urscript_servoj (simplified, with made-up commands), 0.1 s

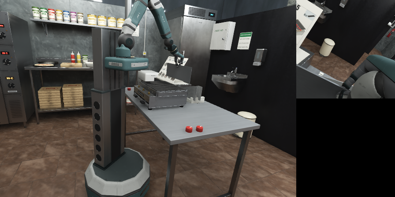R joints -59 17 132 -13 17, 293 430 1094, -8 20 -98, 70 71 9, 0, tips 15 42 124, 17 53 125, 6 45 62. Torso joints 774. Base. Camera 770 -910 1205, -47 83 -29, 86 50 6
servoj([-1.0246, 0.2979, 2.3101, -0.2228, 0.2958])
rq_move(255)
set_thumb([0.015, 0.042, 0.124])
set_index([0.017, 0.053, 0.125])
set_middle([0.006, 0.045, 0.062])
set_torso([0.774])
set_base([0.000, 0.000, 0.0000])

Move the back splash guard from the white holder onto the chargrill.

servoj([-1.0250, 0.3599, 2.3213, -0.2983, 0.2968])
rq_move(254)
set_thumb([0.021, 0.068, 0.111])
set_index([0.021, 0.027, 0.112])
set_base([0.000, 0.000, -0.0004])
